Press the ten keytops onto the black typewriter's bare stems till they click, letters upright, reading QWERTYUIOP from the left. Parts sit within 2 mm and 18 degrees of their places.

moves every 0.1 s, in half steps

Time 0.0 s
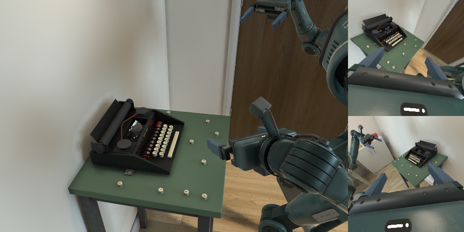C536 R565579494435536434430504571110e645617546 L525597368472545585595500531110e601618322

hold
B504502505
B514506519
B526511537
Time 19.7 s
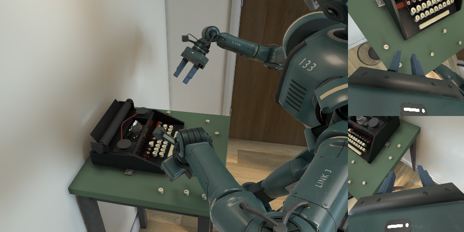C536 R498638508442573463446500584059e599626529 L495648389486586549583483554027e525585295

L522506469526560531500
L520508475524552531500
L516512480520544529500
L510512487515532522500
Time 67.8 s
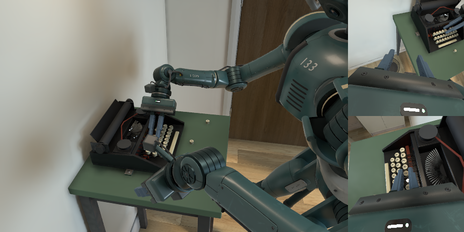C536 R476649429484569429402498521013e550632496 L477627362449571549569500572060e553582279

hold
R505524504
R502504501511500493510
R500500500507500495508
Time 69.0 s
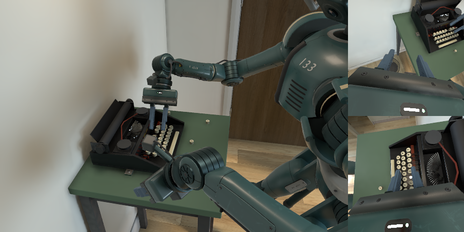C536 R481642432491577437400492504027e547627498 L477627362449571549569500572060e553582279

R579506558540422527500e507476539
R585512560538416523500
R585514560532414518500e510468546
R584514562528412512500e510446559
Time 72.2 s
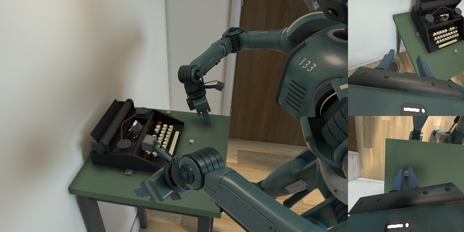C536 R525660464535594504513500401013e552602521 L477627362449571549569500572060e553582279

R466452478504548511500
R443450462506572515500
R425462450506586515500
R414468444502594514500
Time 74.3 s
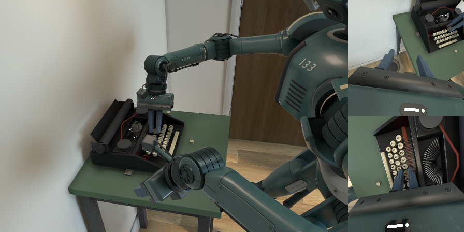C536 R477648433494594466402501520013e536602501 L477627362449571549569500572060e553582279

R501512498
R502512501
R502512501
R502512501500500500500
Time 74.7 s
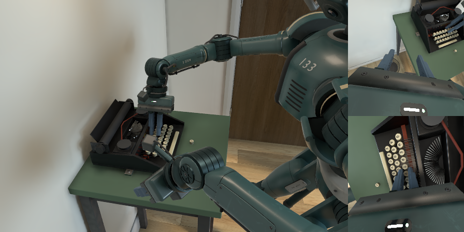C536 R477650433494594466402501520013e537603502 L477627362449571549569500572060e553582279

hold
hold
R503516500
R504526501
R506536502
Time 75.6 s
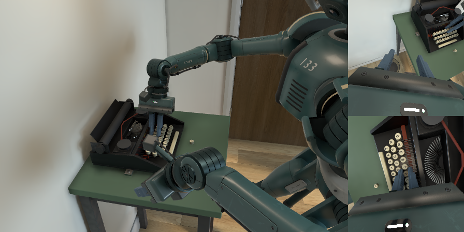C536 R477650433491593464402499520013e537604502 L477627362449571549569500572060e553582279

R504522501
R503502500505500494510
R501498498504500495509
hold
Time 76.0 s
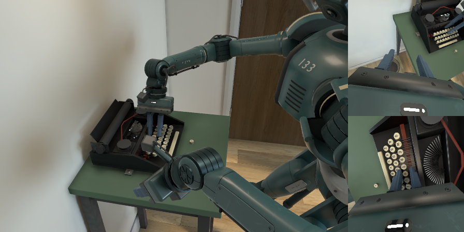C536 R477650433494594466402500520021e536603502 L477627362449571549569500572060e553583279

hold
hold
hold
R505470497
R507446501497500500506
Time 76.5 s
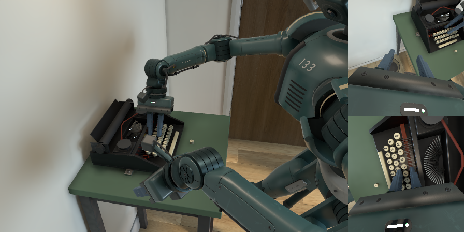C536 R477650433493594467402500520021e536602501 L477627362449571549569500572060e553582279

R507442526488504503500
R509460553478508505500
R513480574474510507500
R515496581473510509500
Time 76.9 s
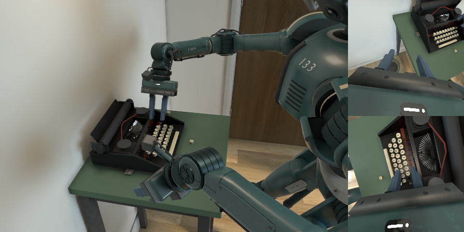C536 R479639440489589457403499524027e544602513 L477627362449571549569500572060e553582279

R517506585471508508500
R516510586472508506500
R514512585474508507500
R515516584477508507500
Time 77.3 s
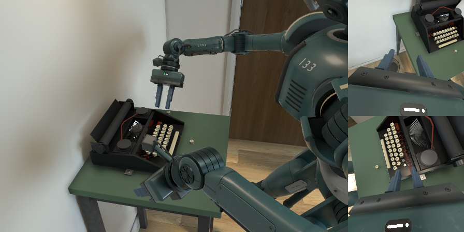C536 R483641461480576439405500531027e562607526 L477627362449571549569500572060e553582279

R517526585485506503500
R516536579
R510540554
R506538528
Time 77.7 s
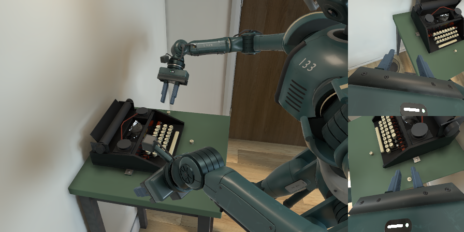C536 R486648477477571434406500534027e572610531 L477627362449571549569500572060e553582279

R501524511
R500510503
hold
hold
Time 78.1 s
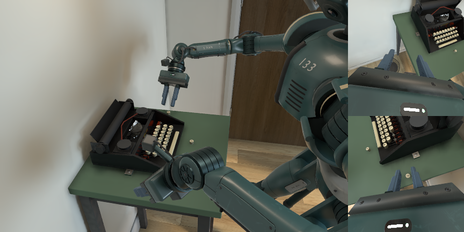C536 R486651478477571434406501534027e572610531 L477627362449571549569500572060e553582279

hold
R500516500500498500500
R500532500
R500536500500498500500
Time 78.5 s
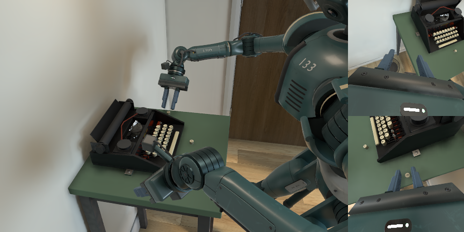C536 R486654478478571434405501533027e572612530 L477627362449571549569500572060e553582279

R500530500
R500522500
R500514500
R500506500
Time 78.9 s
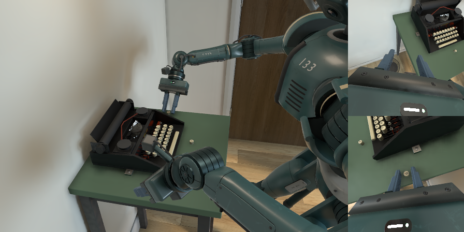C536 R486659478478571433405501532027e572614529 L477627362449571549569500572060e553582279

R500502500
R500500500500500500473
hold
hold
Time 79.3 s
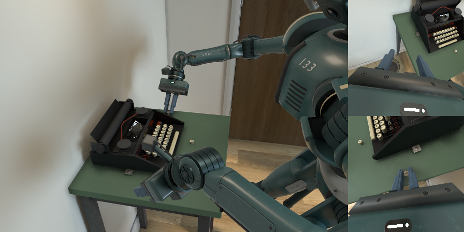C536 R486659478478571434405501532013e572614529 L477627362449571549569500572060e553582279

hold
hold
hold
R500480503507516485500
R500462503513534467500
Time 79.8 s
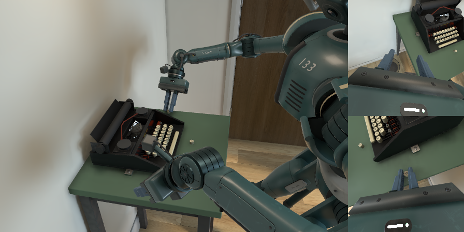C536 R486656478478575438409507540013e571612530 L477627362449571549569500572060e553582279

R502454501518552455500
R501454498521566448500
R499458489525574449500
R496462479527578453500
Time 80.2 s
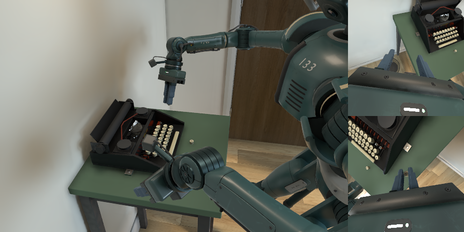C536 R486647477484591463445524580013e564603530 L477627362449571549569500572060e553582279

R495470471528584461500
R493478467531586468500
R493484461531586474500
R492490458533588481500
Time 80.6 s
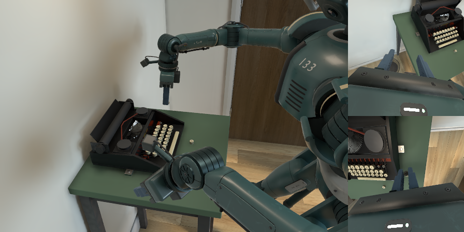C536 R484643469492599493509507599013e550597521 L477627362449571549569500572060e553582279

R492496458536588487500e432474431
R494498459538588494500
R492498458540588501500e441462417
R491500457542586508500e442440406
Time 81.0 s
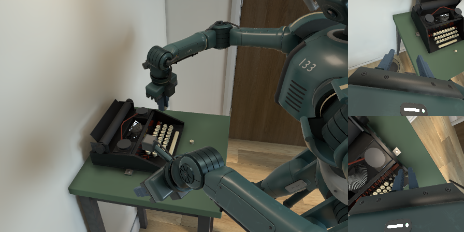C536 R483642460501597525567480571013e535591504 L477627362449571549569500572060e553583279

R490498458543584516500e450428396 Le502498501
R491500460544582522500e460438386
R491502460546580529500e471454375
R491504463547574535500e479478369
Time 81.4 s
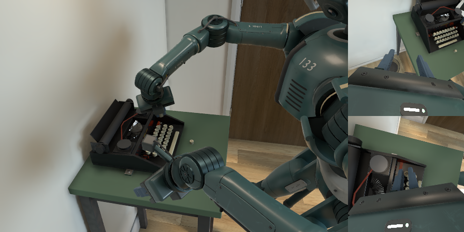C536 R481643451510583555597480512013e526578479 L477627362449571549569500572060e553582279

R494508469541558532500e490506390
R498514480530542526500
R499514492519526518500
R498508499510512510500
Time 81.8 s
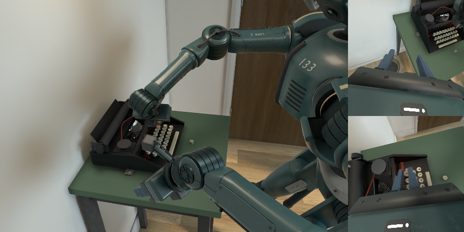C536 R480646448514572568598498482013e524581461 L477627362449571549569500572060e553582279

R500504500503504502500
hold
R500500500
R500500500500500500500
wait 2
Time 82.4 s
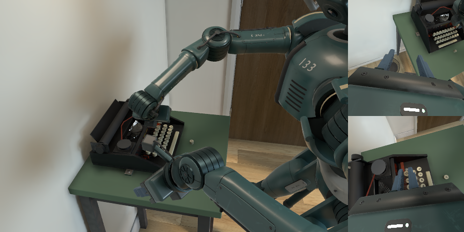C536 R480646448514572568598499481013e525582460 L477627362449571549569500572060e553582279

R502508501
R502518501
R499518502
R499512502
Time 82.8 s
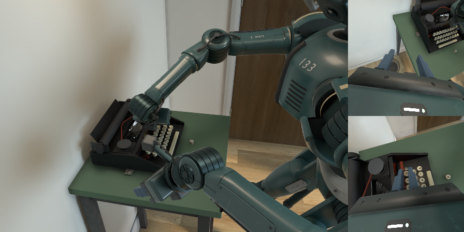C536 R481649448515572568598498481013e525583460 L477627362449571549569500572060e553582279

R500512500
R502512501
R500508500
hold
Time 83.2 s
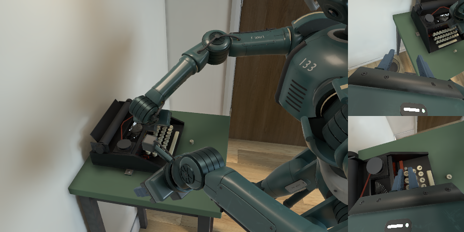C536 R481650448514572568598499481013e525584459 L477627362449571549569500572060e553582279

hold
R502514501
R503522502
R503530502
R505534504
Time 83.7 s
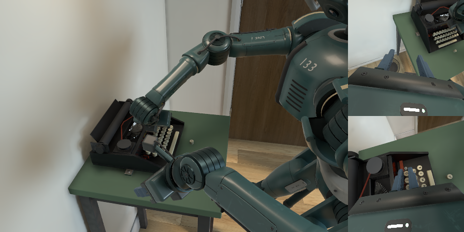C536 R481650448514571569598500481013e525585459 L477627362449571549569500572060e553582279

R505536504
hold
hold
hold
R503516502
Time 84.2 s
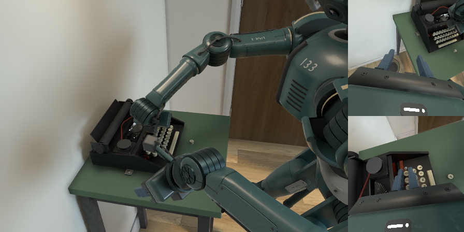C536 R481650448514570570598500481013e525585458 L477627362449571549569500572060e553582279

R500502500495500496510
R500500500497500498509
hold
R500498503497500500500
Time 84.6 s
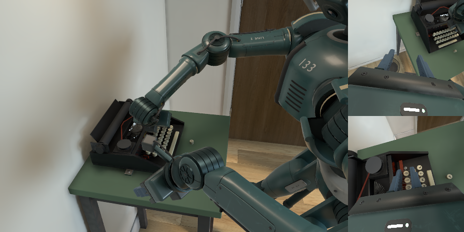C536 R481651448514571568598499481022e525585459 L477627362449571549569500572060e553583279

hold
hold
R500500497
hold
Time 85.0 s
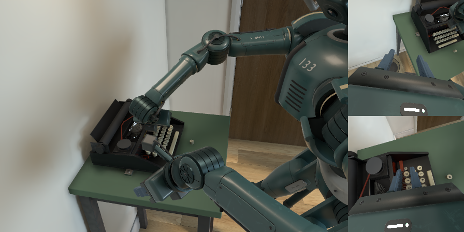C536 R481650448515572568598498481022e525584460 L477627362449571549569500572060e553582279

hold
R500474500
R503452500497496498505
R511464496480470487500
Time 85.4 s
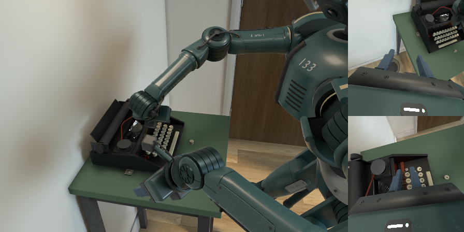C536 R480647448514572568598498481022e524581461 L477627362449571549569500572060e553582279

R520490491463444476500
R526504487456428472500
R529510482456422475500
R532512482460420483500
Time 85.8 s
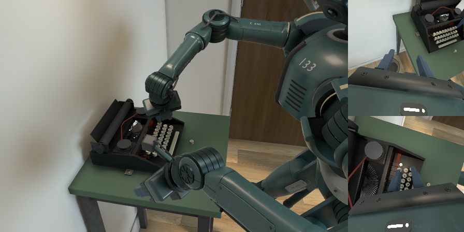C536 R486644445500589545592482534027e527573481 L477627362449571549569500572060e553582279

R531512484463418489500
R531510484467416494500
R529510482470414499500
R529510482472414506500
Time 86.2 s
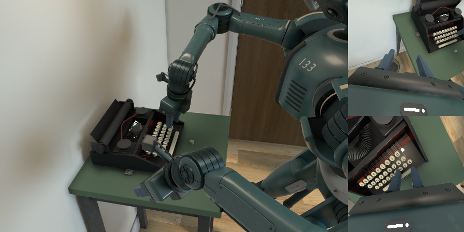C536 R492646442484598515552495585027e533574500 L477627362449571549569500572060e553582279

R531510484474414513500
R531508484478414518500e547516573
R531508484480416525500e551516568
R531508484482418532500e553524562
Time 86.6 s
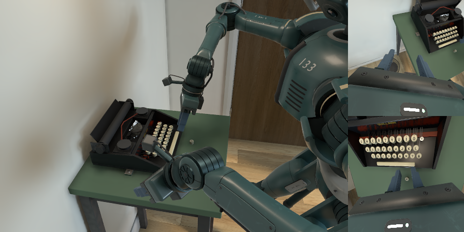C536 R499647438471594483490515598027e544577515 L477627362449571549569500572060e553583279

R531508484486418537500e554526558
R530508485488422544500e554528551
R527508486490428548500e552524547
R522512489492442542500
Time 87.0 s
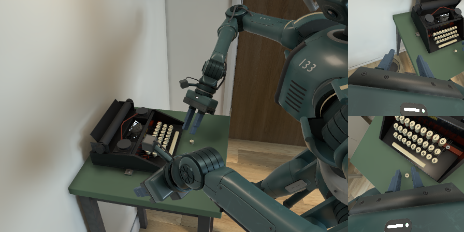C536 R506649434461580454433510574027e555583527 L477627362449571549569500572060e553583279

R511512493494458533500
R504508498496478518500
hold
hold
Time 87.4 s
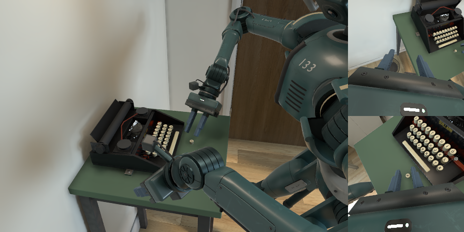C536 R507650434460572443419501559027e560585530 L477627362449571549569500572060e553583279

R498500499
hold
R500500500
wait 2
R500516500
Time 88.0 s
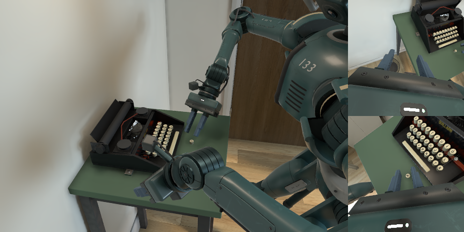C536 R507650433460572443419501559027e559585530 L477627362449571549569500572060e553583279

R500534500502498501500
R501536498
R501530498
R500520500
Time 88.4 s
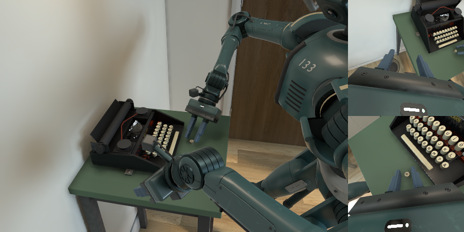C536 R507657433460572443419500558027e559590529 L477627362449571549569500572060e553583279

R500514500
hold
hold
hold
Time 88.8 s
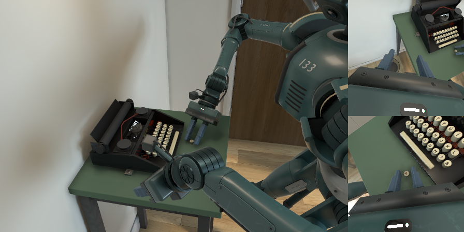C536 R507659433460572443419500558027e559592529 L477627362449571549569500572060e553583279

R500500500500500500473
hold
hold
hold
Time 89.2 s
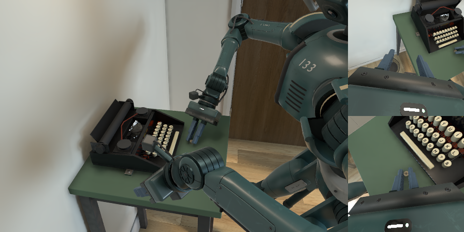C536 R507659433460572443419500558013e559592529 L477627362449571549569500572060e553583279

hold
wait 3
R488470506501490498500e487446494
R473444514501482498500e483402492 Le500498500
R461446523500482500500e489410491
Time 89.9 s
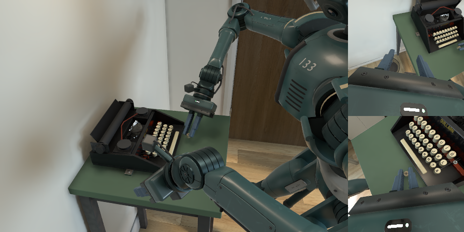C536 R504652435465573441414501551013e557581528 L477627362449571549569500572060e553582279

R457464525500484500500e498460496
R456472524500482500500e503506502
R452474528500480500500e507534508
R439474538500474500500
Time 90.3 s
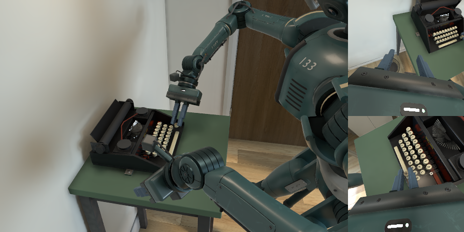C536 R493646441475573436408501538013e557580528 L477627362449571549569500572060e553582279

R430476544500468500500
R437488537497470500500
R456500526499480502500
R479510514499488502500
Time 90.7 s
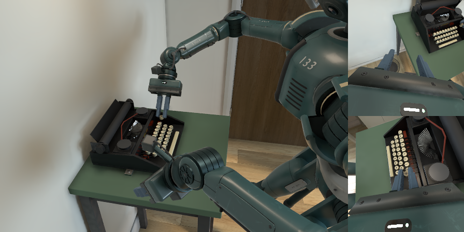C536 R481644449487572432402501520013e553587524 L477627362449571549569500572060e553581279

R493510505
hold
R500502500502500501500
hold
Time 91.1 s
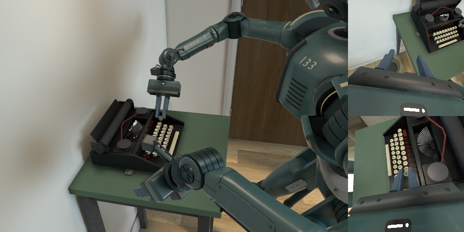C536 R481645449488572431402501519013e552588524 L477627362449571549569500572060e553581279

hold
hold
R499508502
R499516502
R499518502
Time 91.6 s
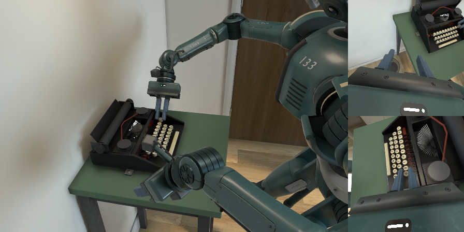C536 R481647449488572431402501519013e552589523 L477627362449571549569500572060e553581279

R499512502
R500512500
R502514501
hold
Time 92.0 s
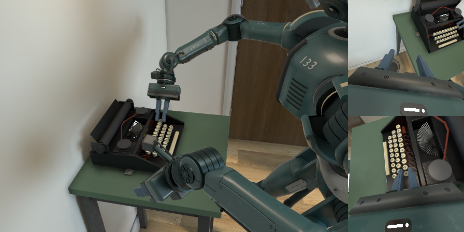C536 R481649449487571431402501519013e552590523 L477627362449571549569500572060e553581279

hold
R503520502
R505530504
R506540505
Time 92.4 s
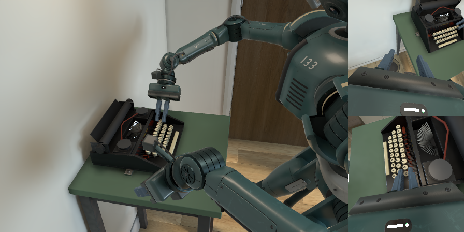C536 R481649449486570430402500519013e552591523 L477627362449571549569500572060e553581279

R506546505
R506548505
R508548506
R508546506508498493500
